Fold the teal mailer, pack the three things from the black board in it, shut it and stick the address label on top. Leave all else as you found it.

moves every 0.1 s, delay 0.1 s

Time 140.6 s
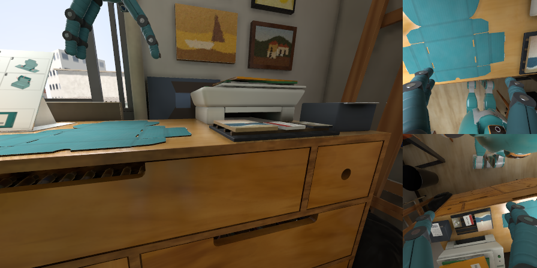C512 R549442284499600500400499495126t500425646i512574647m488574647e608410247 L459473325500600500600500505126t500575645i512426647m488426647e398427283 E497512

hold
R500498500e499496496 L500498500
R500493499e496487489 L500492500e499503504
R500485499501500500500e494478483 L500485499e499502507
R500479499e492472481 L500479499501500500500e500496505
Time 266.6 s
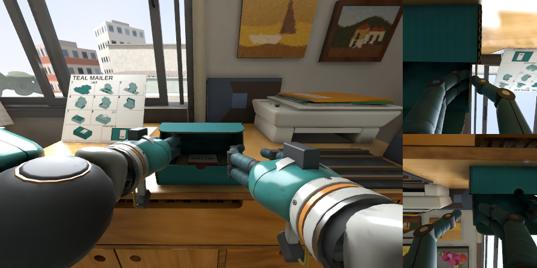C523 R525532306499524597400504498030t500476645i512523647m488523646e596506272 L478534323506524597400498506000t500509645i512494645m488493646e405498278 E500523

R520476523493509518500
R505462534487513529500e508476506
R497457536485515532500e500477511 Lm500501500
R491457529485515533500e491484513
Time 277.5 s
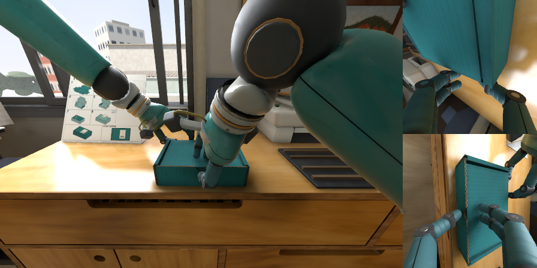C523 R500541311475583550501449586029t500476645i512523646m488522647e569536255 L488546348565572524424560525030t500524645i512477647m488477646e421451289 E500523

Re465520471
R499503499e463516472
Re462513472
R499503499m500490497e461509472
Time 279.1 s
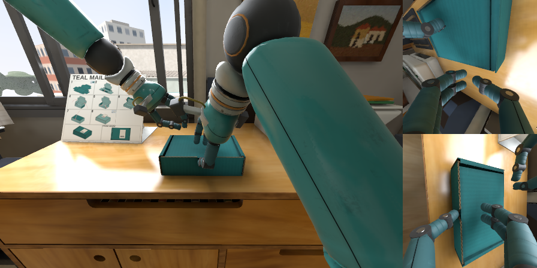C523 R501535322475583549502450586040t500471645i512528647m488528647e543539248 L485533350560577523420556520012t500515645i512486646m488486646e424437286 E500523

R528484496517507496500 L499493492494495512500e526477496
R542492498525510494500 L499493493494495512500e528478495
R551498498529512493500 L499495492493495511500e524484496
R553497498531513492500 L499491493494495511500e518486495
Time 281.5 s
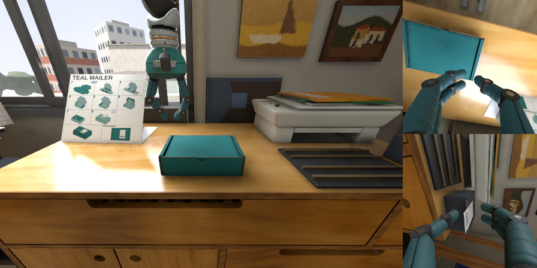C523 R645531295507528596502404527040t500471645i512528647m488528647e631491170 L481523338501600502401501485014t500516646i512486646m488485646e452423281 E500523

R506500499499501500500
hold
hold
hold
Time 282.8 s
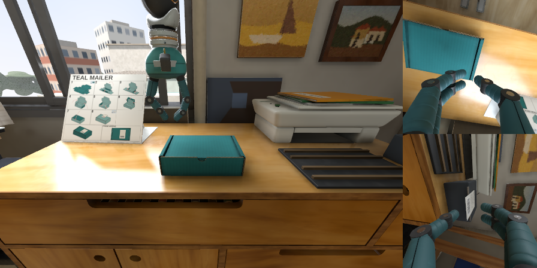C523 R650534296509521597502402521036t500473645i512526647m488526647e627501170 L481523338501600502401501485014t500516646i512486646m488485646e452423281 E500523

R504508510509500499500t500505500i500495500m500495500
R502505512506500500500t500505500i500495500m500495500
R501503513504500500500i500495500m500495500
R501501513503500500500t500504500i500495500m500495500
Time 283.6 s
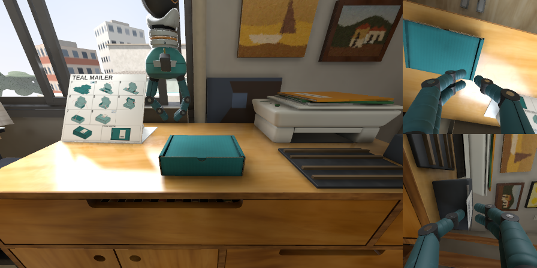C523 R651536304508509599501400509015t500483645i512515647m488515647e622515178 L481523338500600502401501485014t500516646i512486646m488485646e452423281 E500523

R500499500501500500500t500504500i500495500m500495500
R500496500t500504500i500495500m500495500
R500492500t500504500i500495500m500495500
R500485499t500504500i500495500m500495500
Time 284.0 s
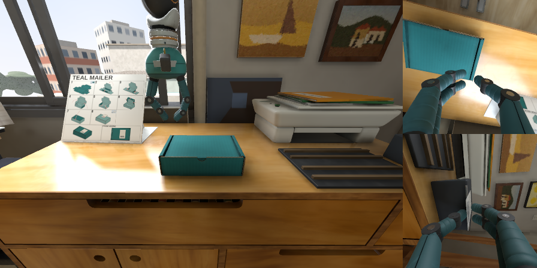C523 R651535304508508599501400508006t500487645i512510647m488510647e622515178 L481523338500600502401501485014t500516646i512486646m488485646e452423281 E500523

R501478498t500504500i500495500m500495500
R500476497t500505500m500496500
R496477498t500502499i500499499m500499499
R473486502t500503498i500497498m500497498
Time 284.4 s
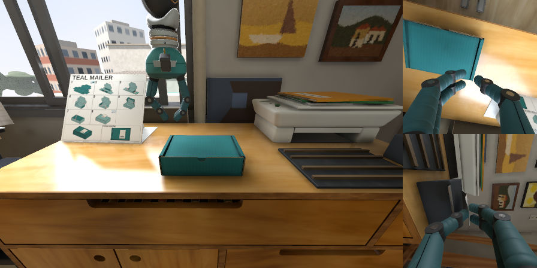C523 R651525303508508599501400508000t500491646i512506647m488506647e626507175 L481523338500600502401501485014t500516646i512486646m488485646e452423281 E500523

R449495507t500506496i500494497m500495497
R437500509t500508496m500494497
R435500510m500495498e494514507
R437501509e494516511
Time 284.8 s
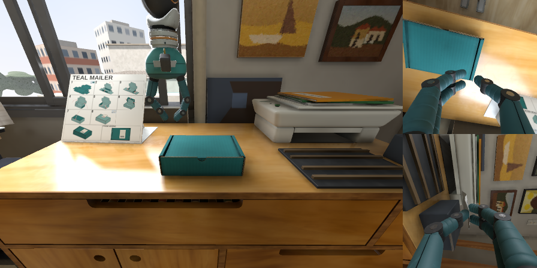C523 R626524307509509599501400508000t500491645i512505646m488505646e623512175 L481524338500600502401501485014t500516646i512486646m488485646e452423281 E500523

R437501508
R437503507499500500500
R436501508498499500500 L500499500
R437502508497499500500e491521530
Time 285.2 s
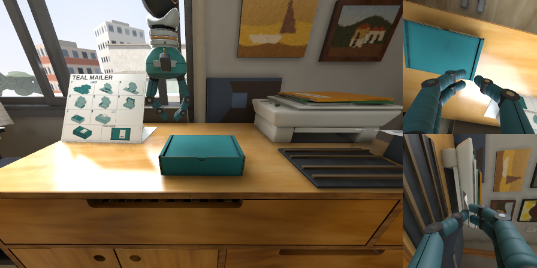C523 R598524311509509599501400509000t500492645i512505646m488505646e619522183 L481523338500600502401501485014t500516646i512486646m488485646e452423281 E500523

R438502507495498500500
R438502507494498500500
R437503508494498500500
R437501508495498500500e468530544
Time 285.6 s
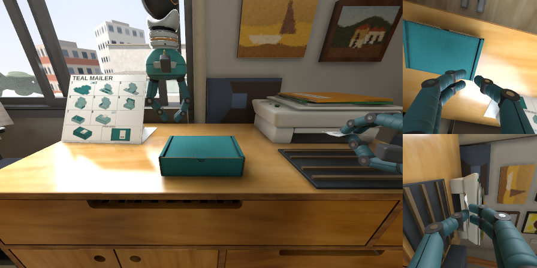C523 R571526315507517598501401517000t500492645i512505646m488505646e610534200 L481524338500600502401501485014t500516646i512486646m488485646e452424281 E500523

R438500508495498500500e462527545
R438500508494499500500e454524544
R438498509494499500500e449519542
R436499509495498500500e446515539
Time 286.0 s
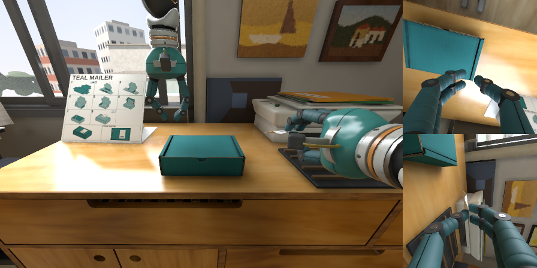C523 R543526319505525597501403525000t500492645i512505646m488505646e591545219 L481523338500600502401501485014t500516646i512486646m488485646e452423281 E500523

R437500509495498500500e445511536
R437499509494498500500e443505534
R439498509495499500500e445499529
R442499508496499501500e449496524
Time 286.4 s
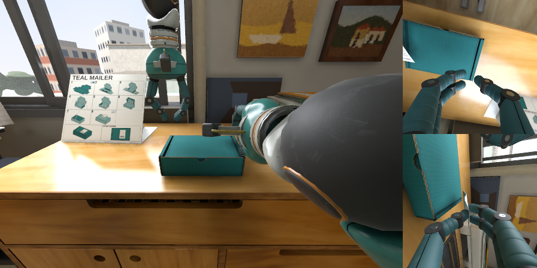C523 R519525323503531595500405531000t500492645i512505646m488505646e573547230 L481524338500600502401501485014t500516646i512486646m488485646e452424281 E500523

R449500507e457495518
R470500504
R489499502
hold
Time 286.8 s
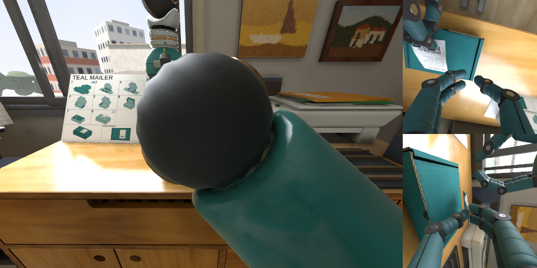C523 R501525325502534594501406534000t500492645i512505646m488505646e555545239 L481523338500600502401501485014t500516646i512486646m488485646e452423281 E500523

hold
L500500500
hold
R501500500
hold
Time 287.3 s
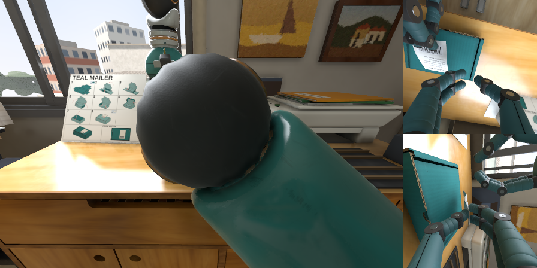C523 R501525325502534594501406534000t500492645i512505646m488505646e555545239 L481524338501600502401501485014t500516646i512486646m488485646e452423281 E500523

R501500500
hold
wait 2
R501509501 L518505500500493500500e507509504
R501518502t500506497i500494497 L535510501500486500500e513518507
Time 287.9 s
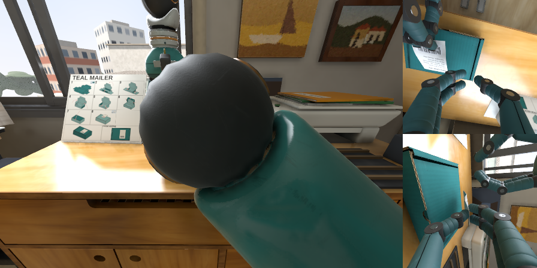C523 R501525325502534594501406534000t500492645i512505646m488505646e556546238 L482524338500600502401501483014t500516646i512486646m488485646e453425281 E500523

R502522502 L542512501500483500500e517523509
R501520501499500500500 L540512501500483500500e516524508
R500514501494500500500 L528515499500489500500e513520505
R500509501488500500500 L516518498
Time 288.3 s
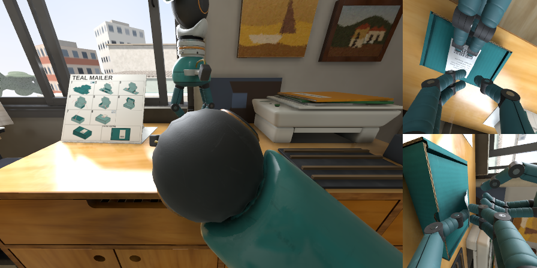C523 R502534326502536593501407536000t500491644i512504646m488505646e557546236 L499529338500600502408501461014t500516646i512486646m488485646e460434285 E500523

R500507501485500500500 L509519498
R500507501485500500500 L506519499
R500504501491500500500 L503514499
L501512499
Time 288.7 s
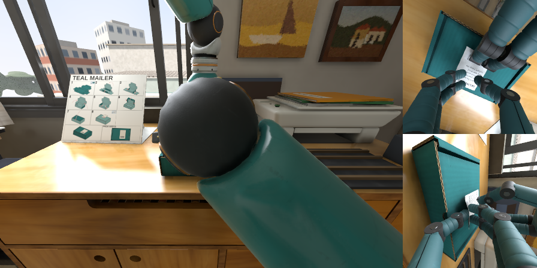C523 R502537326502554584502416554000t500492644i512504646m488505646e552545239 L503537337500600501409501459014t500516646i512486646m488485646e463440286 E500523

L500511498
L500510499
L500509499
hold
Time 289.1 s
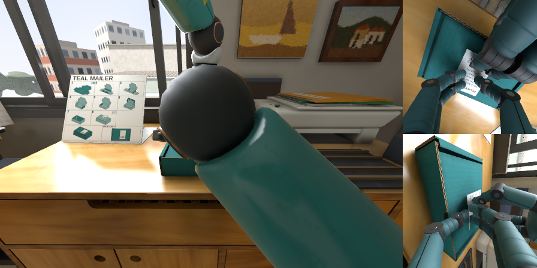C523 R502538327502554584502416554000t500492644i512505646m488505646e552545239 L503540337500600502409501459014t500516645i512486646m488485646e463441286 E500523

L499509499
hold
R500501500t500504498i500495498m500496498 Lt500499501i500499501m500499501
R500499500502499500500t500501499i500498499m500498499 L499511499
R500498500504499500500t500499500i500501500m500501500 L499513499
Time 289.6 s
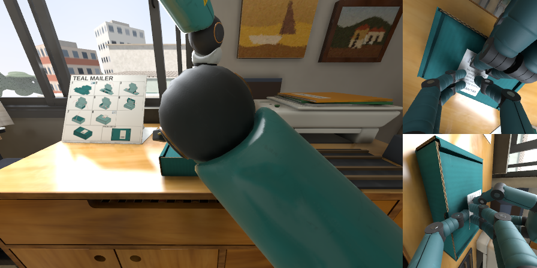C523 R502538327501554584501416554000t500492644i512505646m488506646e552545239 L503539337500600502409501459014t500516645i512486646m488485646e463441286 E500523

R500497499505500500500t500498500i500502500m500502500 Li500499501
R500496499506500500500t500497500i500504500m500504500
R500494496508499500500t500496499i500505500m500505500
R500492493509498500500t500494499i500507500m500507500 Li500498501
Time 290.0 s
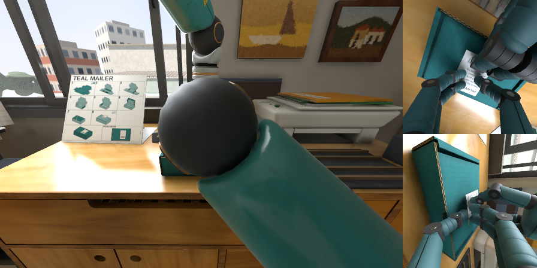C523 R502537326502548587501413548003t500488646i512507646m488508646e554546238 L503539337500600502409501459014t500516645i512486646m488485646e463441286 E500523

R500491490510497500500t500496499 Lm500499502
R500491488510497500500t500498499i500504501m500504501
R500491486510497500500t500502498e515504491
R500490485509495500500t500505497
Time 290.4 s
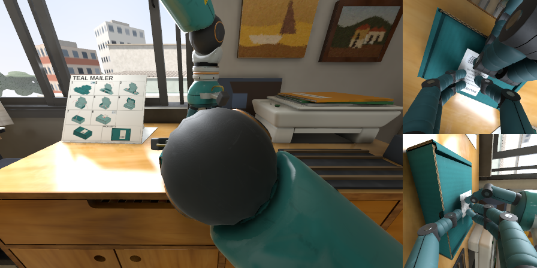C523 R502533324499534594499406534022t500475648i512514646m488514647e560547234 L503539336500600501409501459014t500517646i512486646m488486646e464441286 E500523

R500487482506489501500t500509496i500501500
R500484479502484501500t500512495
R501490488500488500500t500506499 Lm500496502
Rt500502501 Li500498501
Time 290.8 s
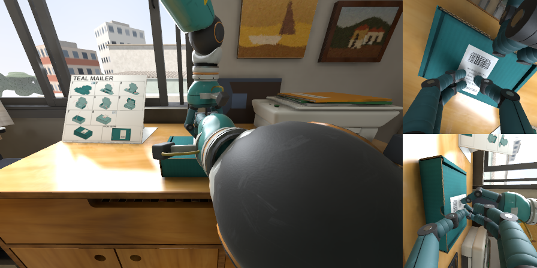C523 R502528317482529594495404529013t500484644i512514647m488515647e570547232 L503539337500600502409501459013t500516645i512485646m488487646e463441287 E500523

Lm500495502
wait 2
Lm500494502
R500501503 Li500497501
R500501504
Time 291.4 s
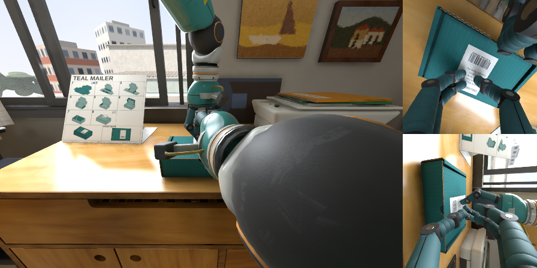C523 R502528317482529594495404528013t500485645i512515647m488515647e571547232 L503539337500600502409501459013t500515645i512485647m488487646e463441286 E500523

Lt500501501m500494502
Li500498501m500493502
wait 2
R506513489488495497500 L499504501
R512526477478489494500e521496502 L499496502t500502501m500493502
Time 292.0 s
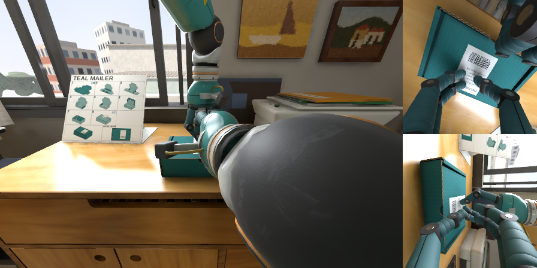C523 R502529317481531593494405530013t500485645i512515647m488515647e572547232 L503539337500600502409501459013t500515645i512485646m488486646e463441286 E500523

R511530478481487494500e528494500 L498494510
R507529487488488496500 L498497516t500501500i500501500m500499501
R504529495494490498500 L498506511m500504499
R503526501497492499500 L500512504t500499499i500502499
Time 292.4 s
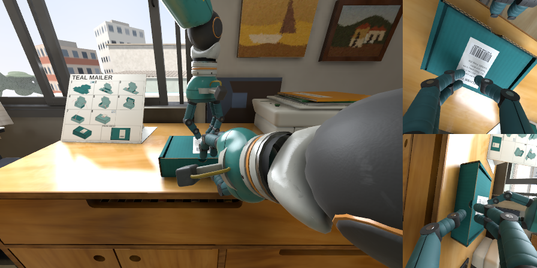C523 R505541309469554578480416550013t500485645i512515647m488515647e583545231 L502538341500600502409501459018t500517646i512484647m488480648e463444287 E500523

R501516505499495500500 L501509500m500504498
R500506506 Lm500502500
R500502504 L498507496m500502500
L498507492m500502500
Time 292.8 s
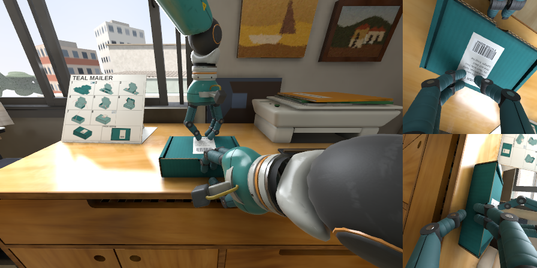C523 R506547311464554576477416549013t500485645i512515647m488515647e586544231 L503539341500600503409501459015t500516645i512485646m488484646e463444287 E500523

L499507486
L499507481t500501501
L499507480i500499501m500501501
L499506480m500500501
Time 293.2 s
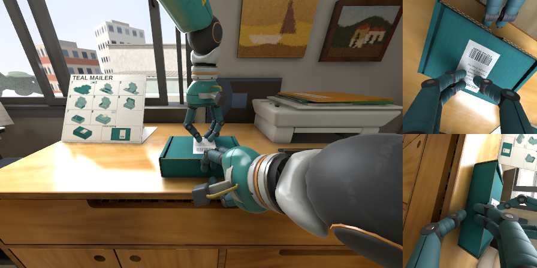C523 R506547311464554576477416549013t500485645i512515647m488515647e586544231 L503539336500600503409502459011t500514645i512486646m488486646e463439286 E500523

L499506480t500503501
L499507480t500503501
L499507480t500504502i500498501m500498501
L499506481
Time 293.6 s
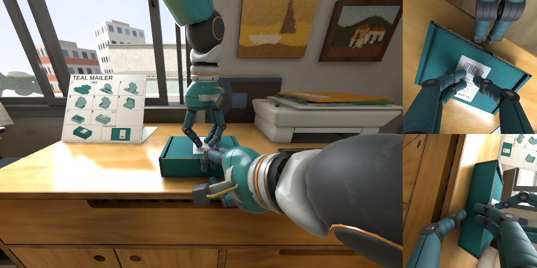C523 R506547311464554576477416549013t500485645i512515647m488515647e586544231 L503539329500600503409502459011t500515645i512486646m488487646e463434284 E500523

R500500496 L499505487m500497501
R500500493 L500503493
R500500494 L500495496t500504501
L500487498t500504501i500499501m500498501
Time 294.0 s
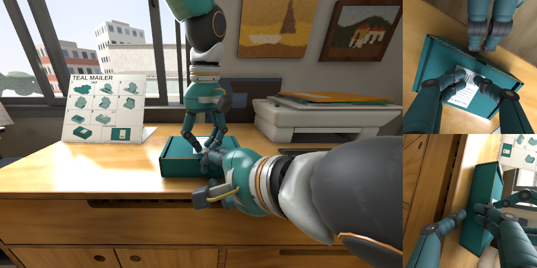C523 R506547309464554576477416549013t500485645i512515647m488515647e586544230 L503539326500600502409501459013t500515646i512485647m488486647e463432283 E500523

R500500500 L500487500t500501500
Lt500498499i500501499m500500499
Li500501499m500501499
hold
